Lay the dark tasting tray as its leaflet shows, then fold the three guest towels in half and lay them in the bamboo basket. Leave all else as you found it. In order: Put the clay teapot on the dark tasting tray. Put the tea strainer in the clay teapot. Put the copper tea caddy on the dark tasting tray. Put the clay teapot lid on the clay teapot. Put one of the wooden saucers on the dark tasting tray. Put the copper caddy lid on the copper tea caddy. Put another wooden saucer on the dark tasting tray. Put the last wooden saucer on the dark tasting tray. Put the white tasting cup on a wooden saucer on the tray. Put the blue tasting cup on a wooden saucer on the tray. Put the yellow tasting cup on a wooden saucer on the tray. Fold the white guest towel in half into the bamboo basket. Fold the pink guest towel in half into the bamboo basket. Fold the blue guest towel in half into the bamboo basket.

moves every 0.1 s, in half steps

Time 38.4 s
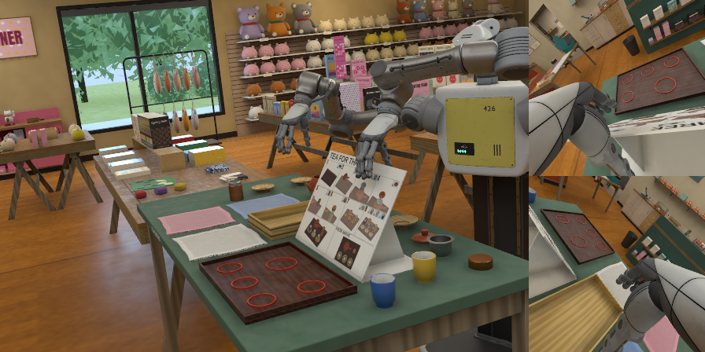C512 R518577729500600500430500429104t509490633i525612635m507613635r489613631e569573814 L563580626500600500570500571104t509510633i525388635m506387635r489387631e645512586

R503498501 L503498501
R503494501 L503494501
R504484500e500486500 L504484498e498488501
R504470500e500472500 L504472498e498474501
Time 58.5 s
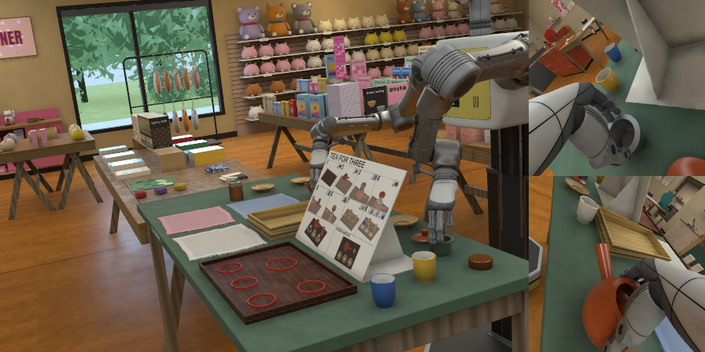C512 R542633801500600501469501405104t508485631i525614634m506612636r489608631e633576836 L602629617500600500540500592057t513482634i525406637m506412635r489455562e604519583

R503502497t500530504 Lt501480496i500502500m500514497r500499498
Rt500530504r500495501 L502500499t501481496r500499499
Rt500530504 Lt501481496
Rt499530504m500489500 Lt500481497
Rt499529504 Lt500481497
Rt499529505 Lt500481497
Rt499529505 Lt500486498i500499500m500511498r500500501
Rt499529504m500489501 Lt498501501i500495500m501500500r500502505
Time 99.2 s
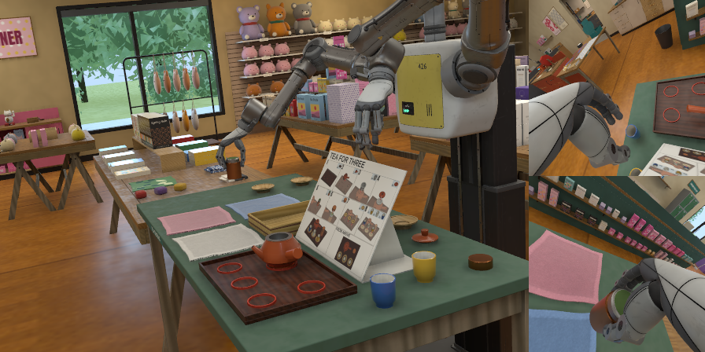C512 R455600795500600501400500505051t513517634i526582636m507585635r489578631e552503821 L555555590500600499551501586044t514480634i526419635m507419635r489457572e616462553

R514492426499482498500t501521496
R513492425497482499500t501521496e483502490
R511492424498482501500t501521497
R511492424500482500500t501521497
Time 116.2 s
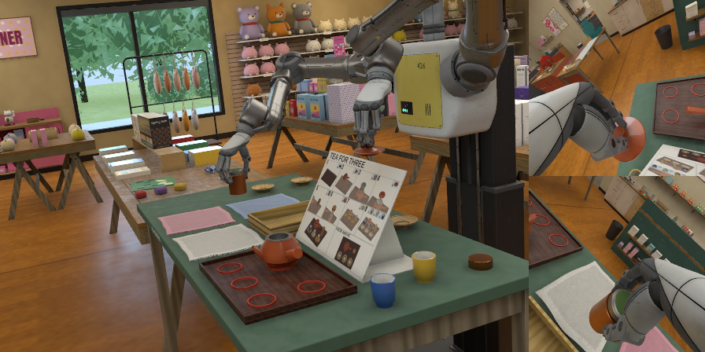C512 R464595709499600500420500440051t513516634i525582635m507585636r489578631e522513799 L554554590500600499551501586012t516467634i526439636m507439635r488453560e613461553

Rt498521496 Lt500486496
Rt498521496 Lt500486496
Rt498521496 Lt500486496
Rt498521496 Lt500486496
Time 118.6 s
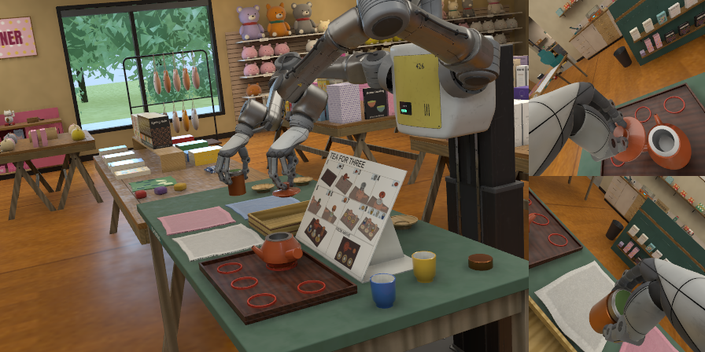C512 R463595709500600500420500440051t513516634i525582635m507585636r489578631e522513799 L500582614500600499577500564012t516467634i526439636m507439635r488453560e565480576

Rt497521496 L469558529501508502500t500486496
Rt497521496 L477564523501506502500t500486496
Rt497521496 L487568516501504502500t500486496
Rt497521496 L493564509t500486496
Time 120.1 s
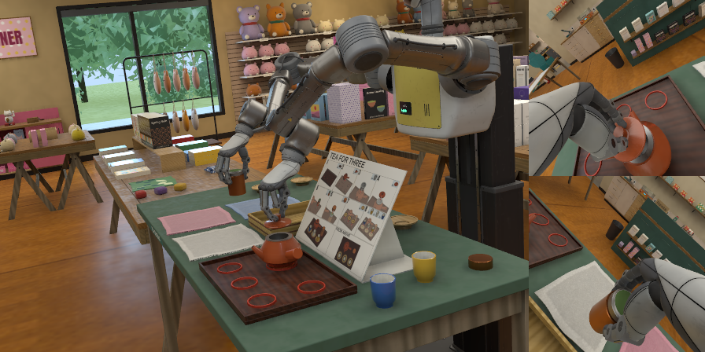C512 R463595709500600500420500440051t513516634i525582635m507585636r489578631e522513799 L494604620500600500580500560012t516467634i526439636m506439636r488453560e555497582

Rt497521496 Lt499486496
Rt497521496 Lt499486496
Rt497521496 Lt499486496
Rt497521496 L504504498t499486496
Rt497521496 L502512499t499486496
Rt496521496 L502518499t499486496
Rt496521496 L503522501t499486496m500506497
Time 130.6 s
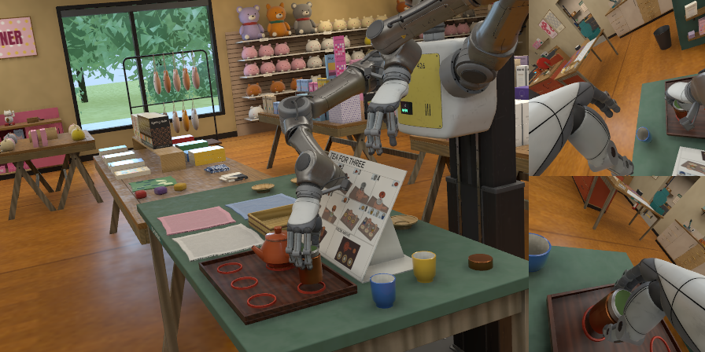C512 R512621576500600500456500410051t513516634i525582635m507585636r489578631e517545685 L560555575499600499554501584081t511498634i526401636m507401635r489457571e633468544

R501496506t497521496
Rt497521496
Rt497521496
Rt497521496 L502498504
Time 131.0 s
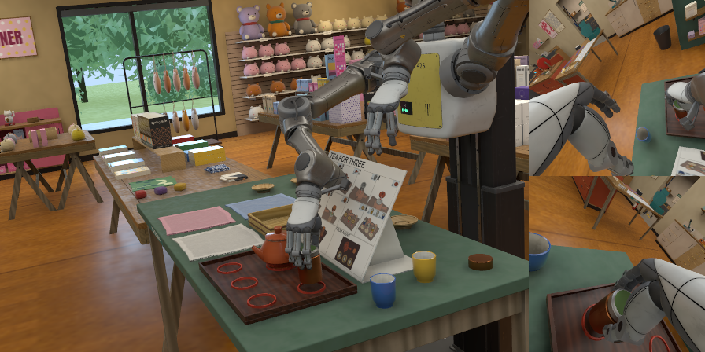C512 R512621577500600500456500410051t513516634i525582635m507584636r489578631e517545686 L560555576499600499554501584081t511498634i526401636m507401635r489457571e633468545

Rt497521496
R502502504t497521496
R502512504t497521496
R502516504t497521496
R502508504t497521496
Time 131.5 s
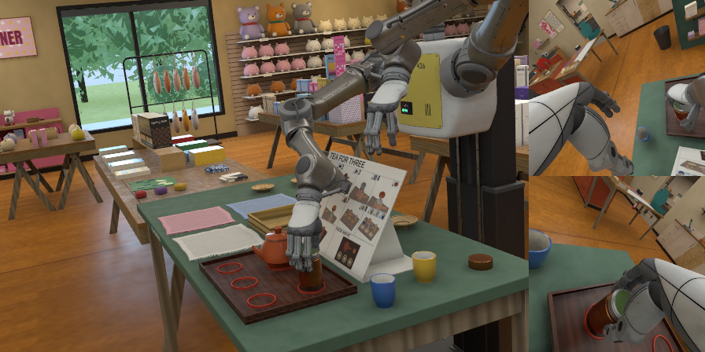C512 R512624577500600500456500410051t513516634i525582635m507584636r489578631e518547686 L560555576499600499554501584081t511498634i526401636m507401635r489457571e633468545

R502500504t497521496
Rt497521496
Rt497521496
Rt497521496
R501498502t497521496i499488498
R501500502t497521496
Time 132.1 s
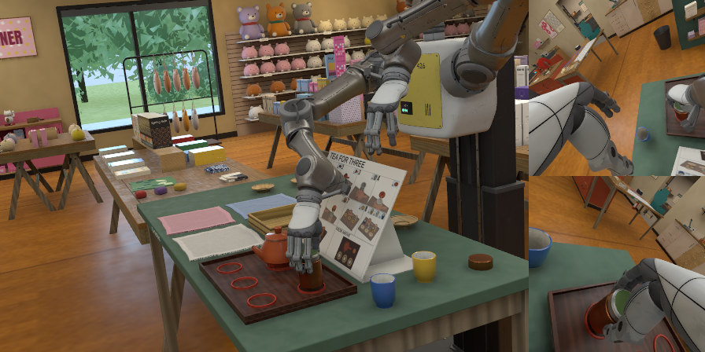C512 R512624577500600500456500410051t513516634i525582635m507584636r489578631e518548686 L560555576499600499554501584081t511498634i526401636m507401635r489457571e633468545

R502502504t497521496
Rt497521496
R502500504t497521496
R501500502t497521496
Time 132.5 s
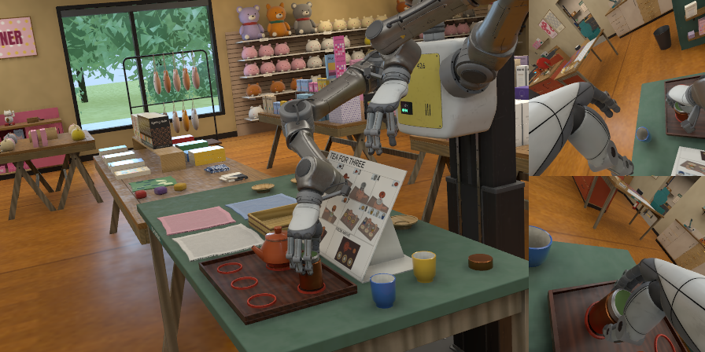C512 R512625577500600500456500410051t513516634i525582635m507584636r489578631e518548686 L560555576499600499554501584081t511498634i526401636m507401635r489457571e633468545

R501500502t497521496
R502500504t497521496
R502502504t497521496
Rt497521496
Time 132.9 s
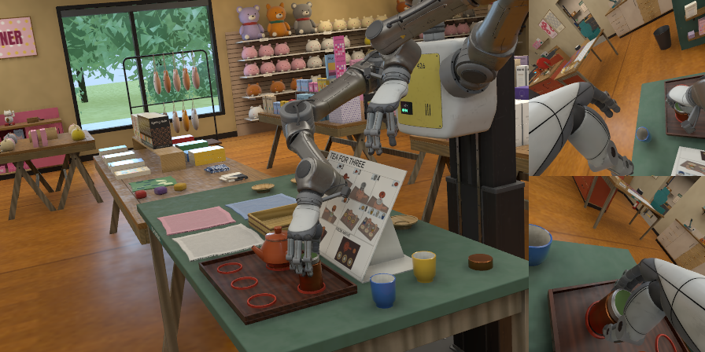C512 R512626577500600500456500410051t513516634i525582635m507584636r489578631e518549685 L560555576499600499554501584081t511498634i526401636m507401635r489457571e633468545

R503500503t497521496
R503500503t497521496
R502502504t497521496
Rt497521496
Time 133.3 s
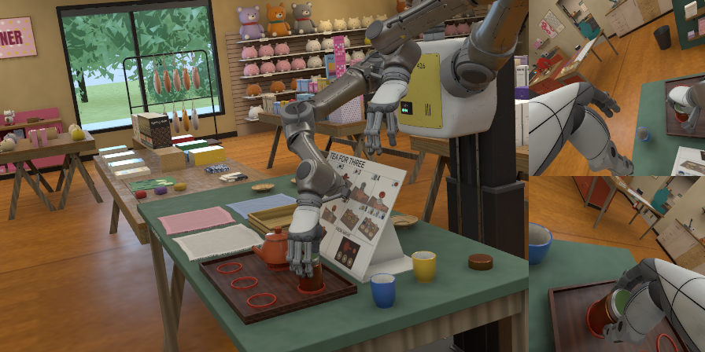C512 R512627577500600500456500410051t513516634i525582635m507584636r489578631e518550685 L560555576499600499554501584081t511498634i526401636m507401635r489457571e633468545

R501500502t497521496
R501502502t497521496i498488498
R502502504t497522496
R501496502t497522496
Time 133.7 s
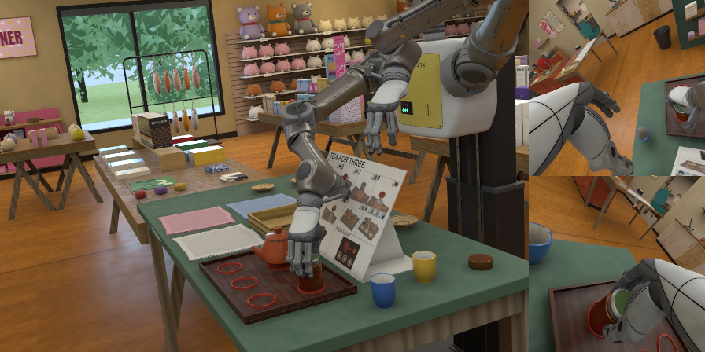C512 R512627577500600500456500410051t513516634i525582635m507584635r489578631e519550685 L560555576499600499554501584081t511498634i526401636m507401635r489457571e633468545

Rt497521496
R502498504t497521496
Rt497522496
Rt497521496
Rt497521496
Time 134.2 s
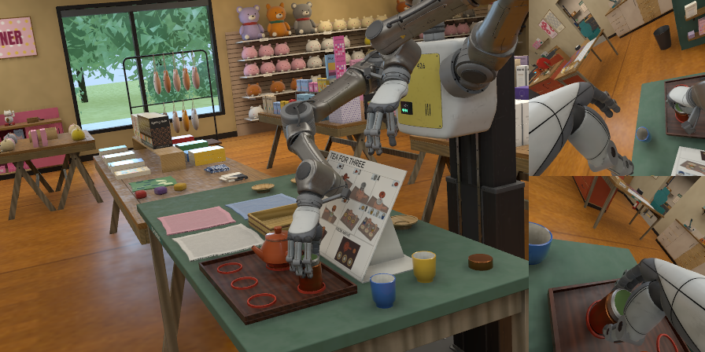C512 R512627577500600500456500410052t513516634i525582635m507585635r489578631e519550685 L560555576499600499554501584081t511498634i526401636m507401635r489457571e633468545

Rt497519496i499489498m500493498
Rt498509499i499495499m500497499
Rt500499500i500501500m500500501
Rm500501500r500501500
Ri500501500
Rt500499500m500501500r500502500
Rt500498500i500502500m500502500r500503500
Rt499495500i500507500m500506500r500507500
Rt499493500i500510500m500508500r500513500
Rt499491500i500511500m500510500r500516500
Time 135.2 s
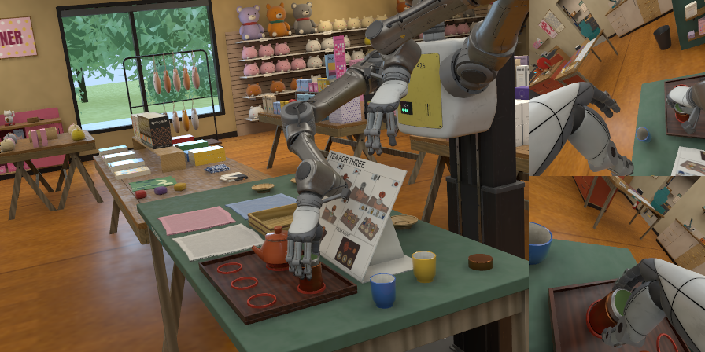C512 R512627577500600500456500410065t512510634i525590636m507592636r489586631e519550685 L560555576499600499554501584081t511498634i526401636m507401635r489457571e633468545

Rt499493500i500509500m500508500r500514500
hold
hold
Rm499500500
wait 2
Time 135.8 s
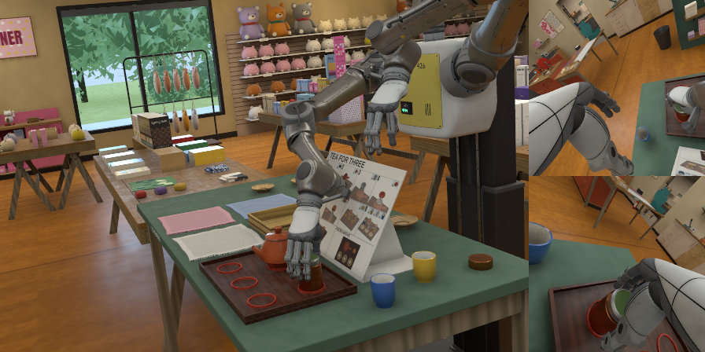C512 R512627577500600500456500410080t511503634i525599636m506599636r489600631e519550685 L560555576499600499554501584081t511498634i526401636m507401635r489457571e633468545

R501476502
R501450502
R502426504
R501412506
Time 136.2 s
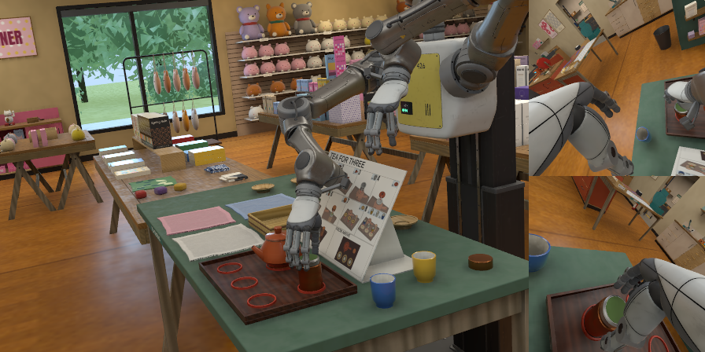C512 R512618577500600500456500410080t511503634i525599636m506599636r489600631e516545687 L560555576499600500554501584081t511498634i526401636m507401635r489457571e633468545

R497408512499502498500e476436510
R490414522
R477432543500504500500
R464454563
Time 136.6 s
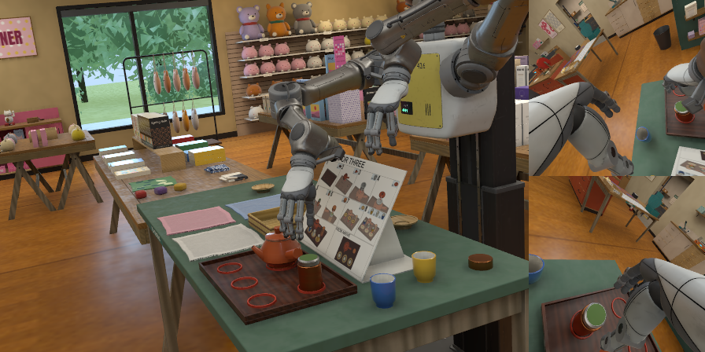C512 R509601581500600499454499411080t511503634i525599636m506599636r489600631e510533692 L560555576499600500554501584081t511498634i526401636m507401635r489457571e633468545

R454472576502504499500
R452482581502506499500e469478570
R453488583502506499500
R455488582502506499500
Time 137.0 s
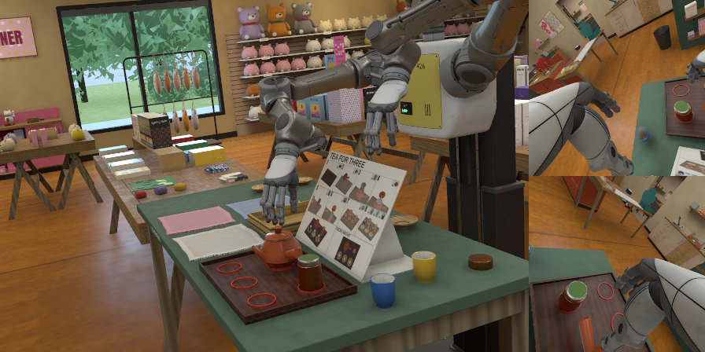C512 R501597596500600499452499413080t511503634i525599636m506599636r489600631e503529708 L560555576499600500554501584081t511498634i526401636m507401635r489457571e633469545

R460490585502506499500
R463492587500508500500
R469496590499508498500e487492582
R471498591501510497500e491488576
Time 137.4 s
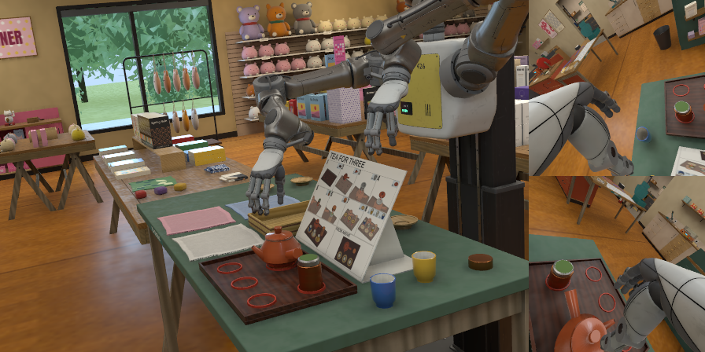C512 R491595616500600499446499416080t511503634i525599636m506599636r489600631e499527726 L560555576499600500554501584081t511498634i526401636m507401635r489457571e633469544

R476498591502512499500e496494576
R476500591502512499500e499494579
R478500590502510499500
R478500590502510499500
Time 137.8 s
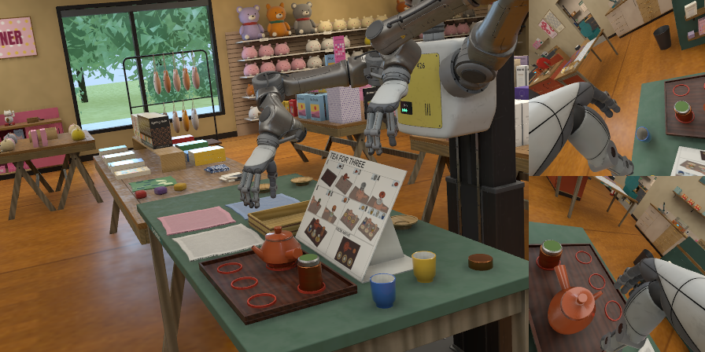C512 R486595635500600499440499420080t511503634i525599636m506599636r489600631e499526744 L560555576499600500554501584081t511498634i526401636m507401635r489457571e633468544

R476498591500512500500
R476498591500512500500
R478500592502512499500e515488572
R478500590502510499500e517482571
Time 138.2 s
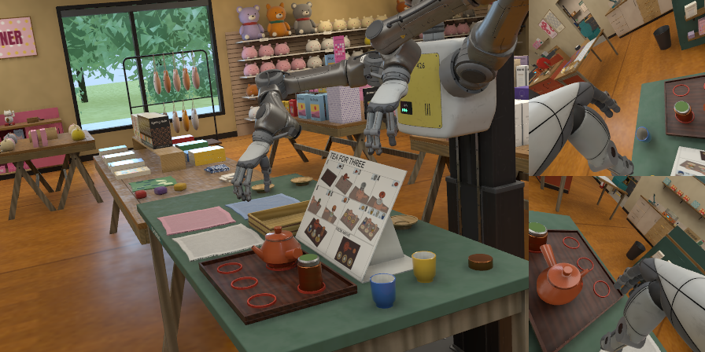C512 R481595654500600499433499426080t511503634i525599636m506599636r489600631e502525761 L560555576499600500554501584081t511498634i526401636m507401635r489457571e633468544

R478500590502512499500e522484571 Le496502500
R479500589500512500500e526486571
R479496589500512500500
R483504592502514499500
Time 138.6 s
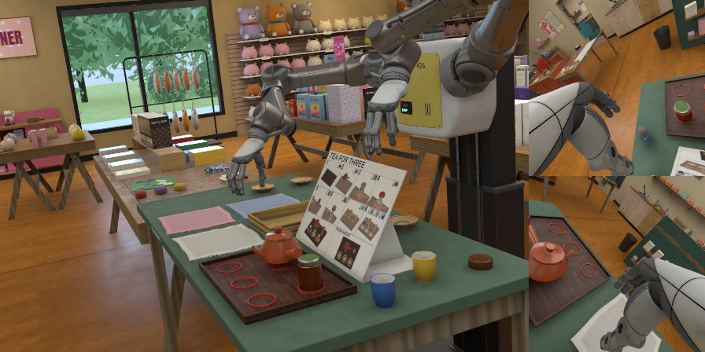C512 R476595674500600499427499432080t511503634i525599636m506599636r489600631e508522777 L560555576499600499554501584081t511498634i526401636m507401635r489457571e633469544

R484500590500516500500
R488502590500518500500
R492504593502518499500
R494502592502518499500
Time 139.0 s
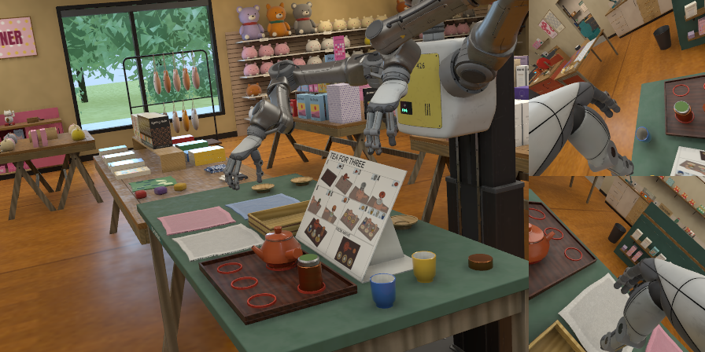C512 R473596693500600499419499442080t511503634i525599636m506599636r489600631e516519792 L560555576499600499554501584081t511498634i526401636m507401635r489457571e633469544

R492502593500520500500e540480548
R493504590500520500500 Le494498501
R493504590500520500500
R493502590500520500500
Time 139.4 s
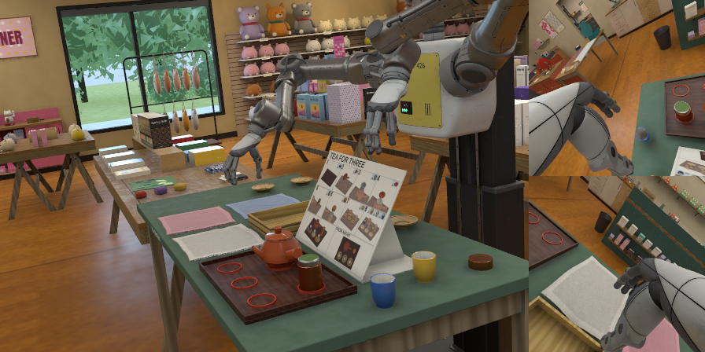C512 R471596713500600499411499455080t511503634i525599636m506599636r489600631e526515803 L560555576499600499554501584081t511498634i526401636m507401635r489457571e633468544

R494504592502520499500
R494502592502520499500
R493504590500520500500
R493502590500520500500
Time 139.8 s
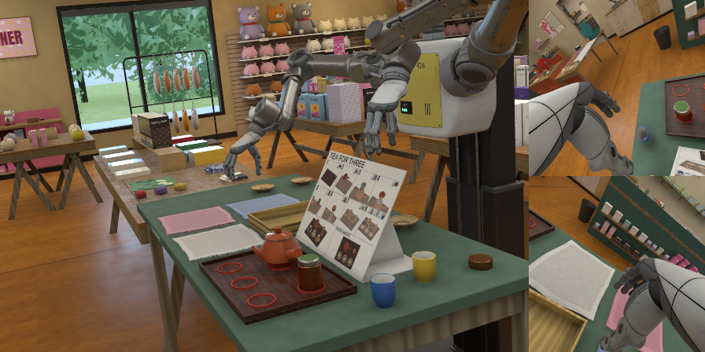C512 R470597733500600499405500469080t511503634i525599636m506599636r489600631e536511812 L560555576499600499554501584081t511498634i526401636m507401635r489457571e633468544

R494502592500520500500
R493504590500520500500
R495504589500520500500
R495502589502520499500
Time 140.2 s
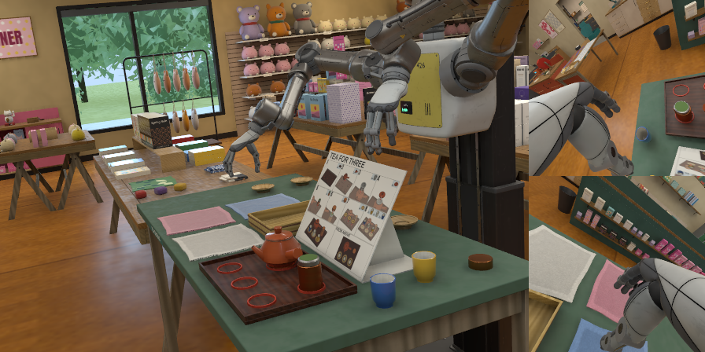C512 R468598750500600499402500481080t511503634i525599636m506599636r489600631e545506817 L560555576499600499554501584081t511498634i526401636m507401635r489457571e633468544

R494502592502520499500
R494502592501520502500
R493502590501520502500
R493502586500518500500
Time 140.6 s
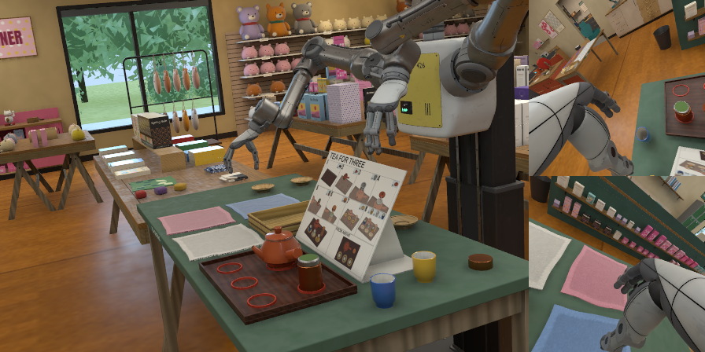C512 R466599773500600499400500498080t511503634i525599636m506599636r489600631e551502820 L560555576499600499554501584081t511498634i526401636m507401635r489457571e633468544

R496502567500514500500
R499500544500510500500
R501498522
R502498506503502501500
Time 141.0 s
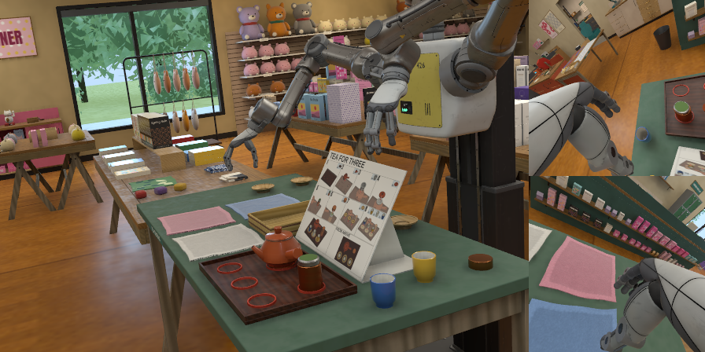C512 R465600783500600499400500506080t511503634i525599636m506599636r489600631e554500821 L560555576499600499554501584081t511498634i526401636m507401635r489457571e633468544

hold
hold
R502496499
hold
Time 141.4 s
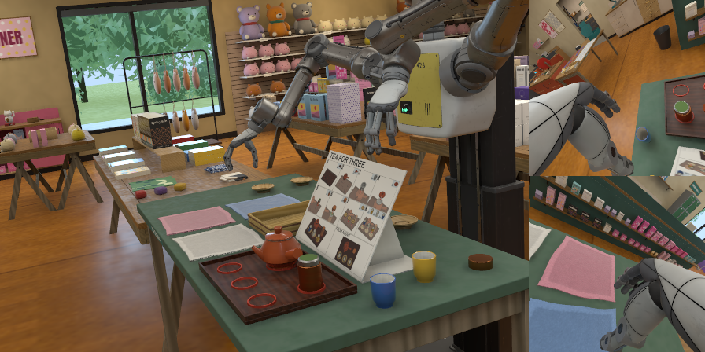C512 R465600783500600500400500506080t511503634i525599636m506599636r489600631e554500821 L560555576499600499554501584081t511498634i526401636m507401635r489457571e633468544

B497500500
B487501500
B473503500
B460504500
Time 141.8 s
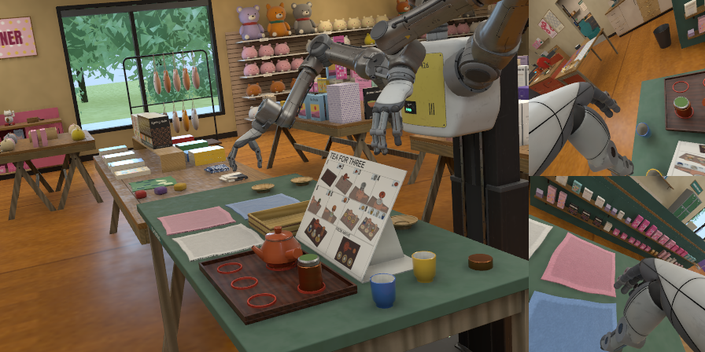C512 R472601785500600500400500506080t511503634i525599636m506599636r489600631e560500823 L566555578500600499554500584081t511498634i526401636m507401635r489457571e639468546

B449504500
B442505501
B440505501
B441505500
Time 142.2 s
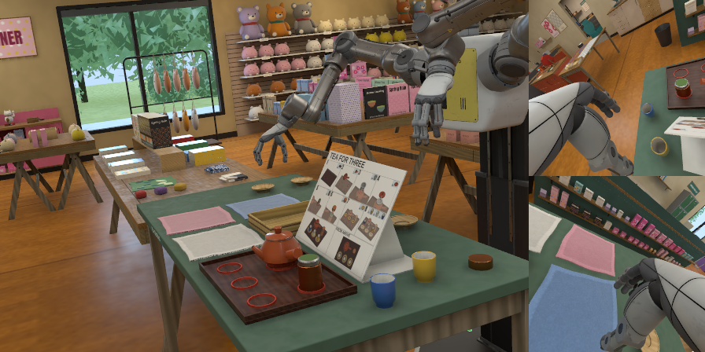C512 R497599793499600500400499506080t511503634i525599636m506599636r489600631e582500829 L592554586499600499554501584081t511498634i526401636m507401635r489457571e661468553

B445505500
B454504500
B465503500
B478502500
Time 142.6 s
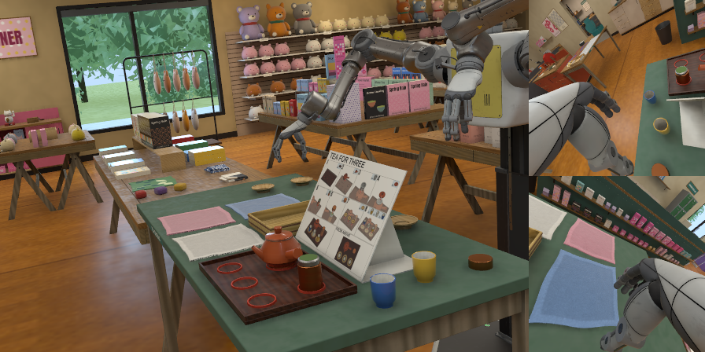C512 R515599798499600500400499506080t511503634i525599636m506599636r489600631e601500835 L610554591499600499554501584081t511498634i526401636m507401635r489457571e680468559

hold
hold
hold
hold
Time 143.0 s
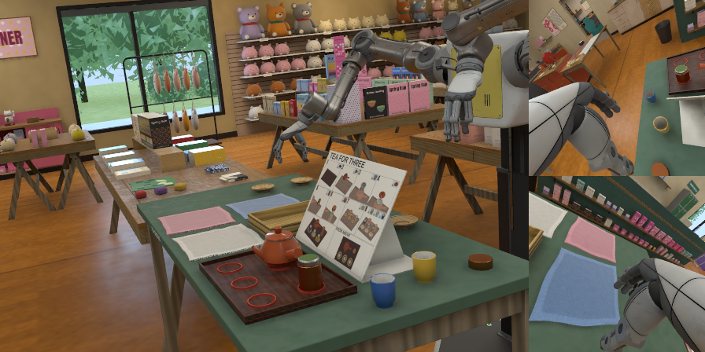C512 R514600797500600500400500506080t511503634i525599636m506599636r489600631e603500836 L609555591500600499554501584081t511498634i526401636m507401635r489457571e682468559

hold
hold
hold
hold
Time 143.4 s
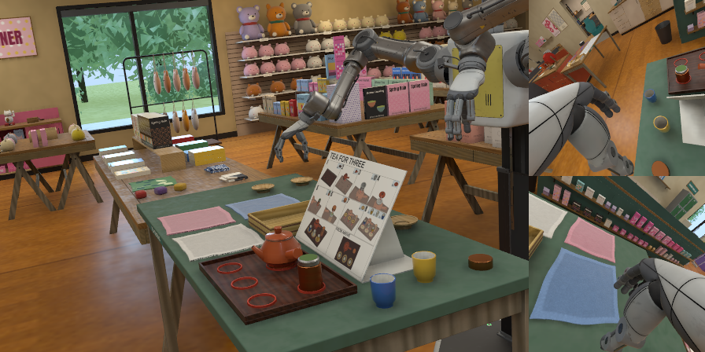C512 R515600798500600500400500506080t511503634i525599636m506599636r489600631e603500836 L610555591499600499554501584081t511498634i526401636m507401635r489457571e683468559

hold
hold
R506500519500508500500t500497500i500503500m500503500r500503500 L508518499500498500500
R509504542501514502500t499494500i500506500m500506500r500506500 L514540498500494500500
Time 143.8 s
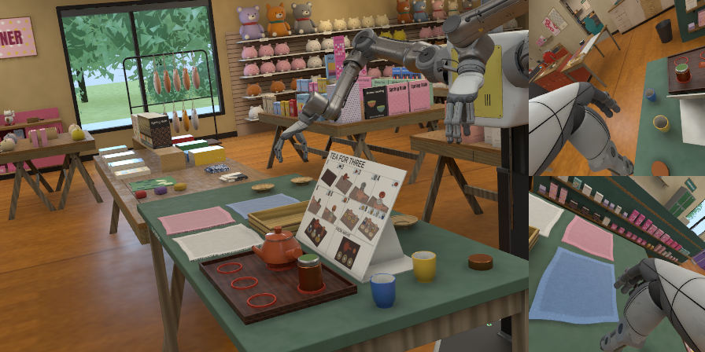C512 R515600801500600500400500510083t511501634i525601636m506601636r489601632e604500836 L610558591500600499553501585081t511498634i526401636m507401635r489457571e682469559

R511508561501522502500t499491500i500509500m500509500r500509500 L518560497500492500500
R511512571500526500500t498490499i499507500m500510499r500509500 L518574497500490500500
R510512579500528500500t499490498i500510498m500511498r500511498 L517578495501490502500e445522498
R510510580501528502500t499490496i500510496m500511496r500511496 L517578495501490502500
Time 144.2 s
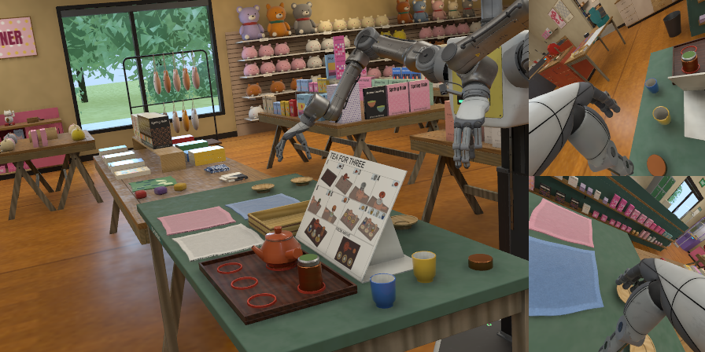C512 R517603816499600500404499528104t509489633i525613635m506613634r488614631e606498837 L613574590499600500547501588081t511498634i526401636m507401635r489457571e672473558

R512510578501528502500t499488494i500512494m500511495r500511495 L520578496500488500500
R513510577501528502500i500508495r500507496 L521578498500488500500
R512510578503528501500t500496497 L518578497500488500500
R512510578503528501500 L518578497498488501500
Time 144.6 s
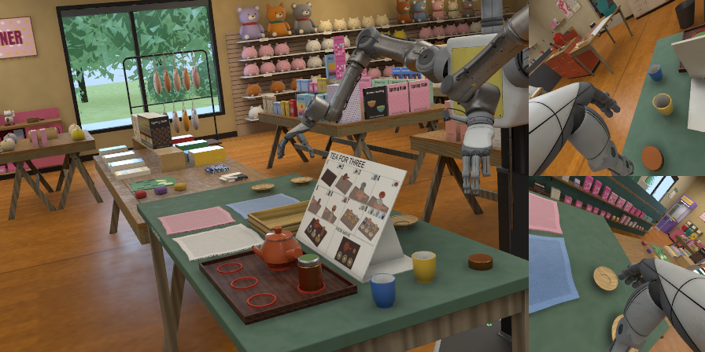C512 R519606834498600501412498548104t508480627i525622629m506622630r488623626e608498837 L617591589500600500539501592081t511498634i526401636m507401635r489457571e659482557

R511512576501528502500 L516578497498486501500e434558502
R512512578501528502500 L513580501500484500500e433562507
R510514579503528501500 L512580502500484500500
R510522574502526499500 L512580502500486500500
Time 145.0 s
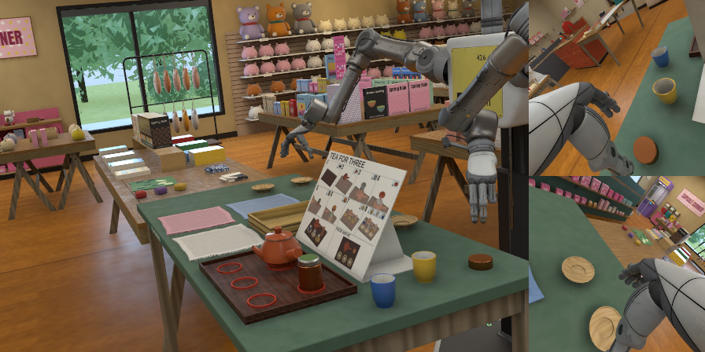C512 R520609851498600501424498565104t508480627i525622629m506623630r488623626e607499837 L619608590500600499528501596081t511498634i526401636m507401635r489457571e646496558

R510540559500522500500 L509578501500490500500
R509552542503516501500 L506576499500494500500
R505548522503508501500 L504558498
R502534506 L504538498
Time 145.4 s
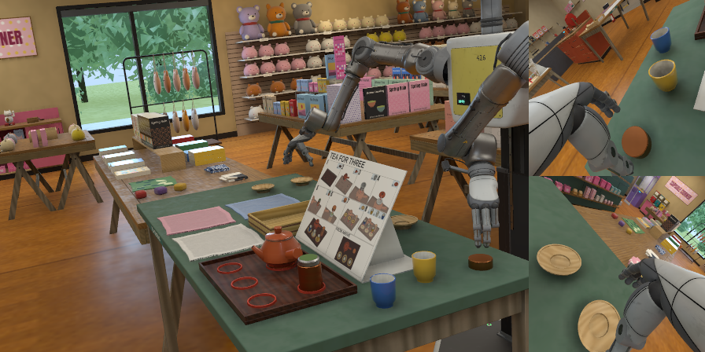C512 R521619858498600502431498572104t508480627i525622629m506623630r488623626e604507837 L620622590500600499524501597081t511498634i526401636m507401635r489457571e639510559

R504516498 L504518498
L504504498
L502498499
R502498499
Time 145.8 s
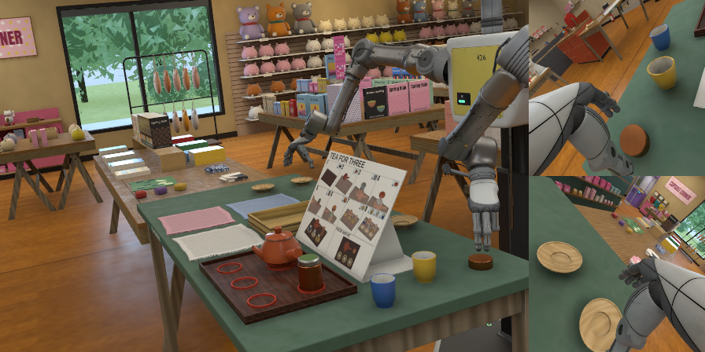C512 R522621858498600502431497572104t508480627i525622629m506623630r488623626e603508837 L620624590500600499524501597081t511498634i526401636m507401635r489457571e639512559

hold
hold
R504496498 L503500497
R505496496
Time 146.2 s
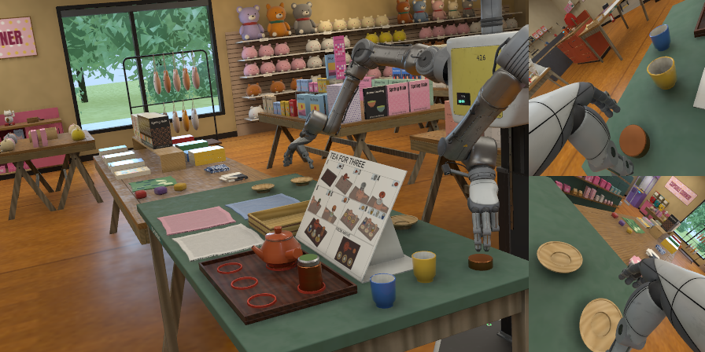C512 R522621858498600502431497572104t508480627i525622629m506623630r488623626e603508837 L620625590500600499524501597081t511498634i526401636m507401635r489457571e639512559

L503500497
hold
hold
hold
R504510500 L502508499
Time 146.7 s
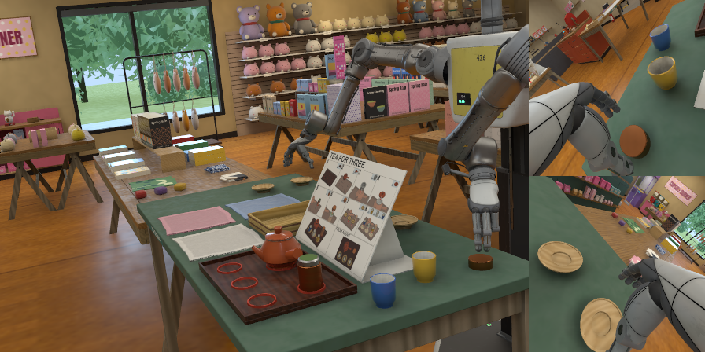C512 R522622858498600502431497572104t508480627i525622629m506623630r488623626e603508837 L620625589500600499524501597081t511498634i526401636m507401635r489457571e639512559

R505524502 L500520500
R507536506 L498532501
R507544506 L499538503e481532510
R506546504e482538494 L501540502e481532510
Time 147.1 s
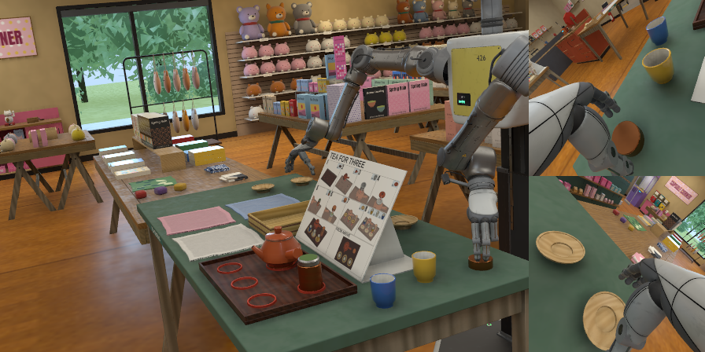C512 R523631859498600502431497572104t508480627i525622629m506623630r488623626e602514837 L619632590500600499524501597081t511498634i526401636m507401635r489457571e637518560

R505546502 L502538499
R503532501 L502530499
R504520500 L504520498
R502508499
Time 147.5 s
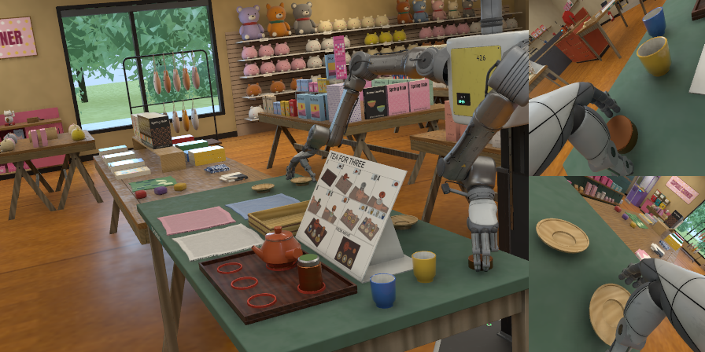C512 R523637860498600502431497572104t508480627i525622629m506623630r488623626e599520836 L619638590500600499524501597081t511498634i526401636m507401635r489457571e635523561

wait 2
L502500499
Rt500502501i500498501m500498501r500498501 Lm500502500
Rt500505503i500495503m500494503r500495503 Lt501496500i499503500m500505500
Ri500495503
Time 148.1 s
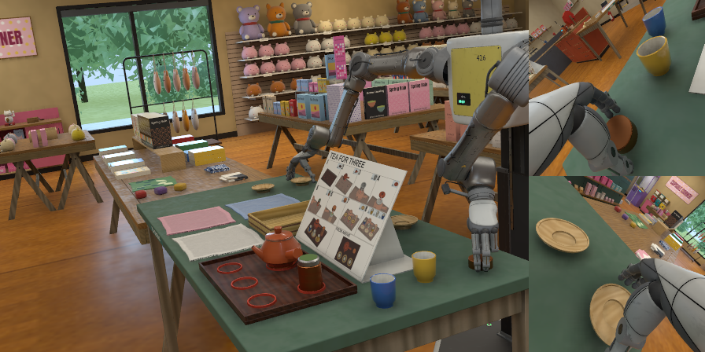C512 R523638860498600502431497572104t508483629i525620631m506619632r488620628e599521836 L619638590500600499524501597077t511496634i526402636m507404635r489457571e635523561

Rt500504503i500495503m500495503r500495503 Lm500505500
Rt500503502i500495503m500496503r500495503 Lt501496500i500503500m500505500
Rt500503502i500495503m500496502r500495502 Lm500505500
Rt501504502i500494502m500495501r500495501 Lt501496500i500503500m500505500
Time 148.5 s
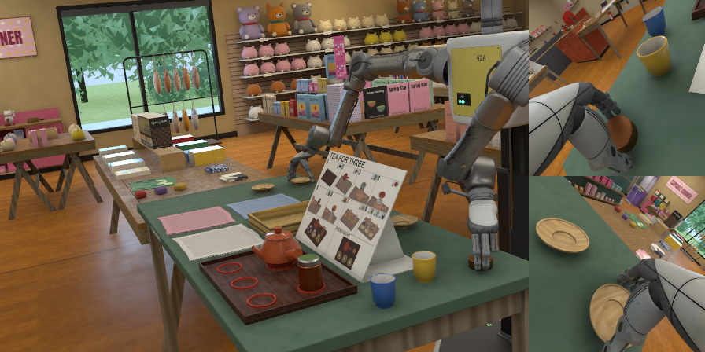C512 R523638860498600502431497572104t508487632i525614634m506614635r489614631e599521836 L619638590500600499524501597068t512492634i525405636m507410635r489457571e635523561

Rt501504502i500494502m500494501r500495501 Lt501496500i500503500m500505500
Rt501506502i500496501r500495500 Lt501496500i500503500m500505500
Ri500495500m500495500r500494500 Lt501496500i500503500m500505500
Rt500499500m500496500r500495500 Lt501496500i500504500m500505500
